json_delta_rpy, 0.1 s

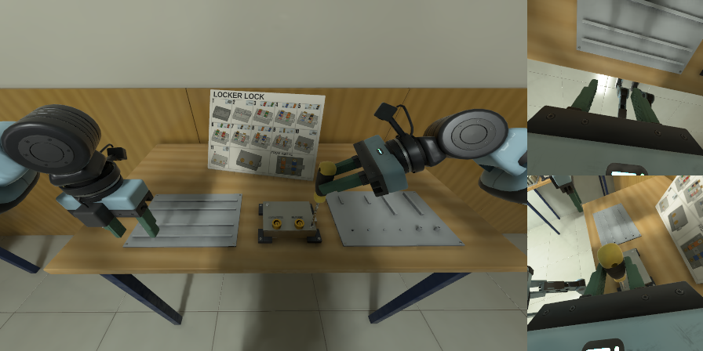R 480 -127 199, 13 82 -56, 99 -16 0, 33. L 411 261 126, 0 0 -100, 0 -100 0, 60. Base. Head 0 40. Camera 208 0 443, 77 0 -64, 0 -100 0

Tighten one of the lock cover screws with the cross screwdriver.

{"right": {"position": {"x": 0.0, "y": 0.1, "z": 0.1}, "rotation": {"roll": 0.0, "pitch": 0.4, "yaw": -4.0}, "grip": 0.00}}
